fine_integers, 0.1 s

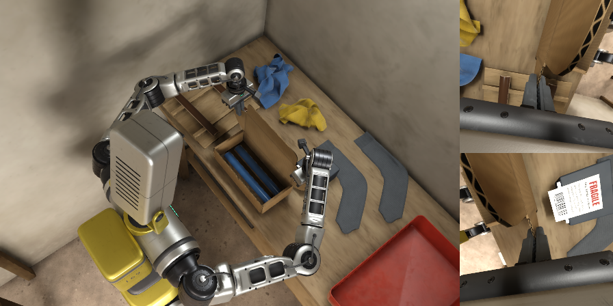R 544 -103 174, 1 17 -98, 100 -6 0, 2. L 545 235 176, 1 -17 -99, -100 -5 0, 2. Base. Camera -23 -423 1493, 29 36 -88, 80 -60 1
54358,-10298,17442,-21981,-20641,-1912,217,54471,23474,17614,21867,-20802,1929,210,0,0,0

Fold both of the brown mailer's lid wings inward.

53652,-10139,17442,-24013,-18435,-2092,0,53788,23304,17614,23900,-18627,2104,0,10,1,1
